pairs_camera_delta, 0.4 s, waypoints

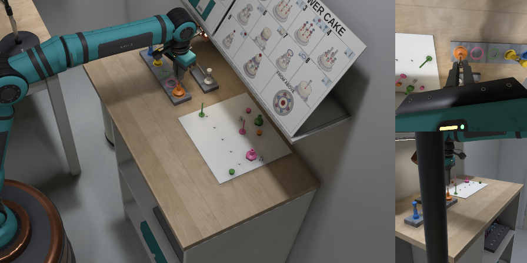R -64 -195 1789, -5 61 79, -70 -59 41, 10. Camera 1415, 4 -61 -79

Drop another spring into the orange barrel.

position x=+0 y=+4 z=+4 grip=-10
